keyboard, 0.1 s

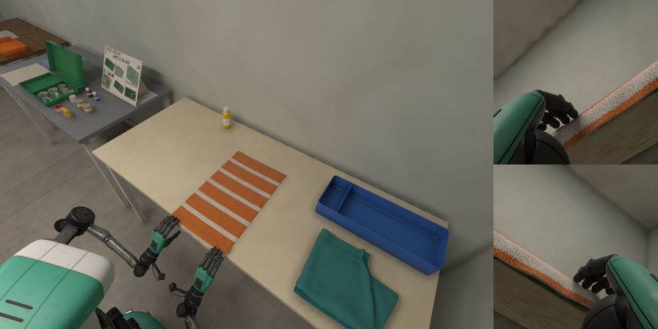R -121 997 394, 53 14 84, 8 -99 11, 80, tips 15 -1 125, 21 95 125, 4 94 125, -13 95 122, -28 95 106. L -304 998 525, 59 15 79, -9 99 -12, 80, tips 15 1 125, 21 -94 125, 4 -94 125, -13 -95 122, -27 -94 107. Base. Camera 1761, 1 74 68, 100 -1 0

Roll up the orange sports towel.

R> r1 i1 l1 x4 thumb 0 4 0 index 0 -2 0 ring 0 -3 0 little 0 -3 1 L> r1 i1 l1 x3 thumb 0 -4 0 index 0 2 1 middle 0 2 0 ring 0 3 0 little 0 3 1
